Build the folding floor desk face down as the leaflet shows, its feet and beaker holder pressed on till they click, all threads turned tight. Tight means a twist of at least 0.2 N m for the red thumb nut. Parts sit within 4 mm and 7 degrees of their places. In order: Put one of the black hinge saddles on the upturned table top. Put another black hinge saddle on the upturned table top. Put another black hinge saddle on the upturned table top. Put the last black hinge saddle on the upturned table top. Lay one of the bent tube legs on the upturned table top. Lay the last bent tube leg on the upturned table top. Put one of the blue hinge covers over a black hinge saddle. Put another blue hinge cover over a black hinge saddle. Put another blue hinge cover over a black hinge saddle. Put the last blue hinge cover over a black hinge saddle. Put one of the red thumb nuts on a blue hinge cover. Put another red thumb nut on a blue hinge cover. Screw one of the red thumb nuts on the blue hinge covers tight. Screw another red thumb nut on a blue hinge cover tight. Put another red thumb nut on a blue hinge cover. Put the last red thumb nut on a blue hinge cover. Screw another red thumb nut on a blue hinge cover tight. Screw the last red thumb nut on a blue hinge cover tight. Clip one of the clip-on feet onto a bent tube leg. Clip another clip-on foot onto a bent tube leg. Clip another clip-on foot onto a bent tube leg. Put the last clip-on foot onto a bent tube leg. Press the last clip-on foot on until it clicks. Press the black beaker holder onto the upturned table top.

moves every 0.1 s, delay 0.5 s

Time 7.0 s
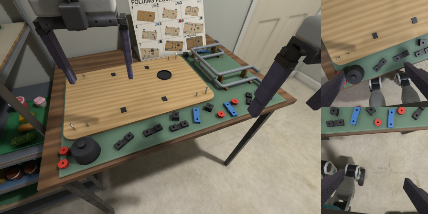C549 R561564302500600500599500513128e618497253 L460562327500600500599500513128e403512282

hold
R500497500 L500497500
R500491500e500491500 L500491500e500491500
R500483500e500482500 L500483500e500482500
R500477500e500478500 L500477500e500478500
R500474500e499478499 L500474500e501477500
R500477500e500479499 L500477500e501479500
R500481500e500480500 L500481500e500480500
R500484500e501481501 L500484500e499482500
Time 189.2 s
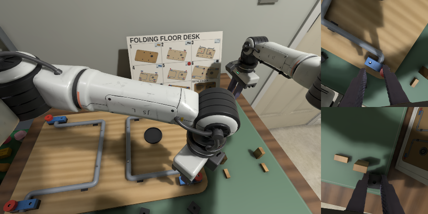C549 R580633378500600500476500597024e584551304 L517615286500600500569500572036e442540294

R493493493499466500500
R492497493500464500500
R493498493500464501500
R493500492500464501500
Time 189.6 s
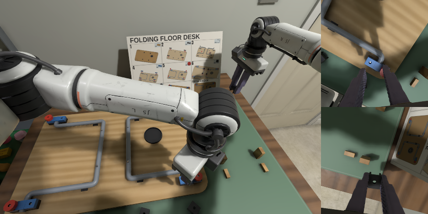C549 R580617377500600501469499595024e589543302 L517615286500600500569500572036e442540294

R492501492500464500500
R492502492500464500500
R493502492499464500500
R493502493499464500500
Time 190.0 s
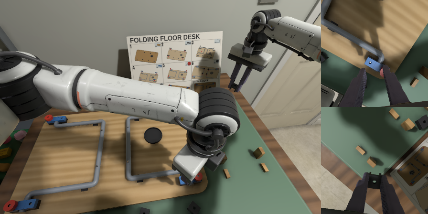C549 R576613374500600500427500568024e593542301 L517615286500600500569500572036e442540294

R493502493500466500500
R496502495500479501500
R499501498500493501500
hold
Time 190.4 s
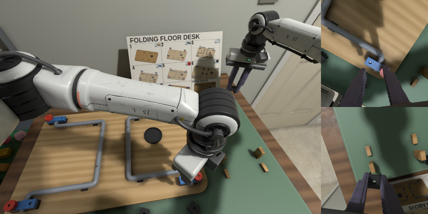C549 R573613371500600500402500520024e596542299 L517615286500600500569500572036e442540294

hold
B496500500
B483500500
B468500500
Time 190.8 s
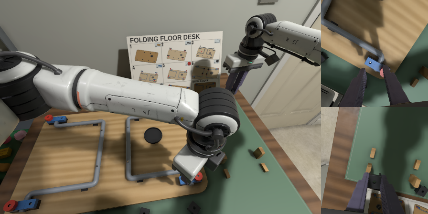C549 R570614368500600500403500474024e597542298 L517615286500600500569500572036e442540294

R500497498 B460500500
B462500500
B473500500
hold
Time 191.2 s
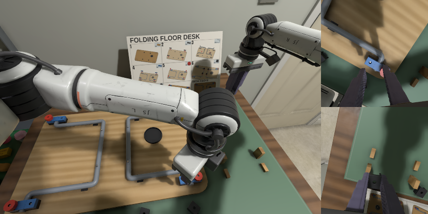C549 R570614368499600500404499474024e598542297 L517615286500600500569500572036e442540294

hold
hold
hold
hold
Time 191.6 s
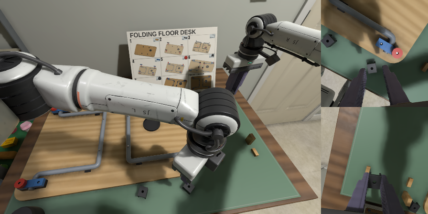C549 R570614368499600500404499474024e597542299 L517615286500600500569500572036e442540295

hold
hold
L500509500
L500519500
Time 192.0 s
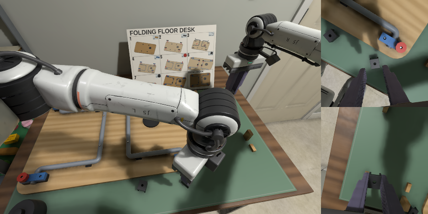C549 R570614368499600500404499474024e597542297 L517615286500600500569500572036e442540294

L501527500
L501530500
L501528500
L501524500
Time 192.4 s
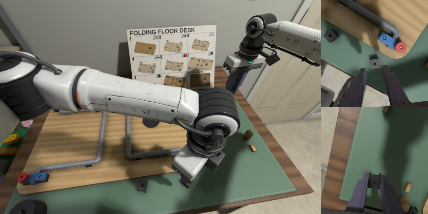C549 R570614368499600500404499474024e597542298 L517615286500600500569500572036e442540294

L500518500
L499512500500500500477
L500506500
hold
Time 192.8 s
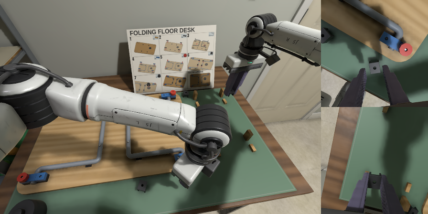C549 R570614368499600500404499474024e597542298 L517626286500600500569500572036e443546294

hold
hold
hold
hold
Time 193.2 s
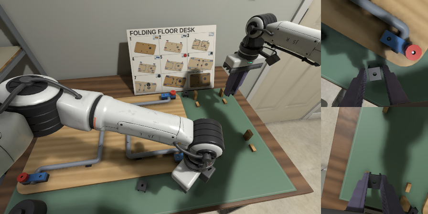C549 R570614368499600500404499474024e597542298 L517634286500600500569500572036e444550293

hold
L500498501
L499488501
L495478502
L482474507500503500500
R498500499500499500500 L468476513500505500500
R489501495500491500500 L458483517499507500500
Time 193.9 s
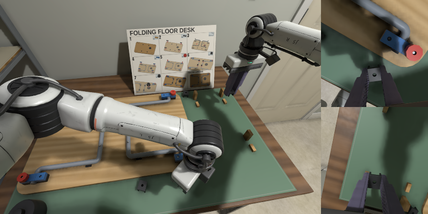C549 R570614368499600500404499474024e597542298 L517634286500600500569500572024e444550293

R478501490500482500500 L453491519499508501500
R468502486500473499500 L451495519500508501500
R461503483500467500500 L450497520500508501500
R457503480500465500500 L450497520500508501500
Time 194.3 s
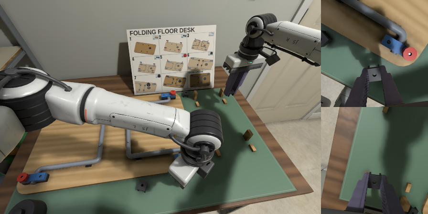C549 R570614368499600500404499474024e597542298 L513627288500600500570500571024e439546294

R456503480500464500500 L451496520500508500500
R456503480499463500500 L451496520500508500500
R455504480499463500500 L451496520500508501500
R455504480500463500500 L451496520500509501500
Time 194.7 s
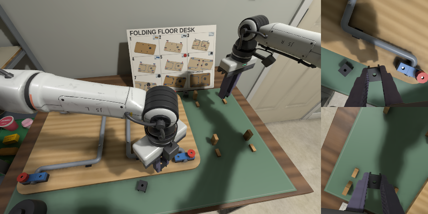C549 R561614364500600500413500450024e597542298 L494621296501600500578500563024e419541293

R456503480500463501500 L450496520500509501500
R456503480499463501500 L450496521500508501500
R456503480499463500500 L451496521500508500500
R456503480500463500500 L451496520500508500500
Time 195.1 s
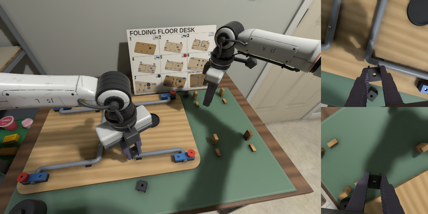C549 R542616356500600500453500412024e593543301 L472620305501600500585499552024e400539286

R456503480500463501500 L451496520500509501500
R456503480500463501500 L451496520500509501500e488496487
R456504481500464500500 L451497520501508501500e488496486
R455504481500464500500e463499505 L452497520501508500500e492498490
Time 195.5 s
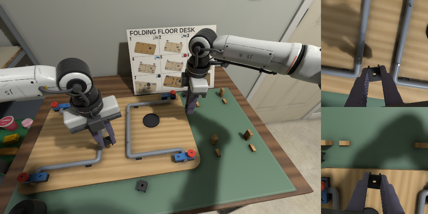C549 R522617347500600500508500400024e584545305 L450618315500600500591500541024e386538277

R455503480500463500500 L454497518500508500500
R456502481500463501500 L460496516500507501500
R458503481500465501500 L467498513501506501500
R463503483500469501500 L475498511501504501500
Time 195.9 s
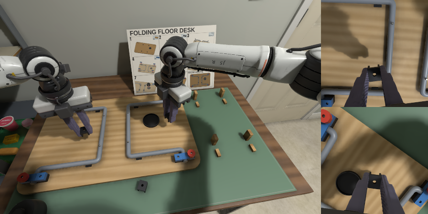C549 R503619339500600500561500421024e571546308 L428616324500600499596500529024e379537269

R469503486500473500500 L482498508500503501500
R476502490500480500500 L491499504
R483501492500486500500
R491500496500492501500
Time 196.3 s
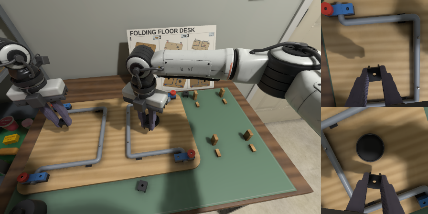C549 R483620330500600500594500466024e555546310 L409615332501600499598499518024e376537266

hold
hold
hold
R501502496
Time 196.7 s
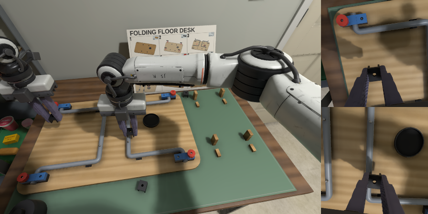C549 R469622324500600500600500506024e542546309 L400614336500600500599500513024e376537266

R501504492501500499500
R501505491
R501505492
R501507495
